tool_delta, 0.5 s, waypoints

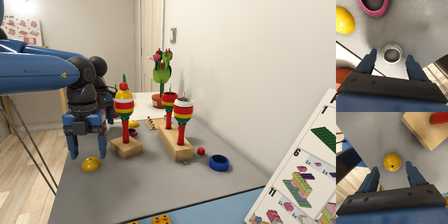R -211 296 454, 0 100 0, 100 0 9, 67. L -253 310 682, 0 100 0, -58 0 -82, 74. Base. Camera 339, 1 34 94, 100 -4 0

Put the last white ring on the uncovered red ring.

R500500500 L500500518
